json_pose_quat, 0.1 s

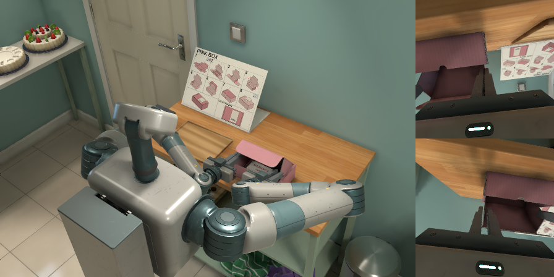R 594 -103 119, 92 -1 -39, 1 100 0, 13. L 619 92 101, 98 1 -18, -1 100 -1, 2. Base. Camera -467 -660 1301, 59 49 -64, 61 -79 -5
{"right": {"position": [0.594, -0.103, 0.119], "rotation": [0.553, 0.005, 0.833, -0.002], "gripper": 0.013}, "left": {"position": [0.619, 0.092, 0.101], "rotation": [0.640, -0.008, 0.768, -0.001], "gripper": 0.002}, "base": [0.000, 0.000, 0.000]}

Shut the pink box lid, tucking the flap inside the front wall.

{"right": {"position": [0.591, -0.121, 0.127], "rotation": [0.493, -0.050, 0.868, -0.029], "gripper": 0.016}, "left": {"rotation": [0.641, -0.009, 0.767, -0.003], "gripper": 0.000}}
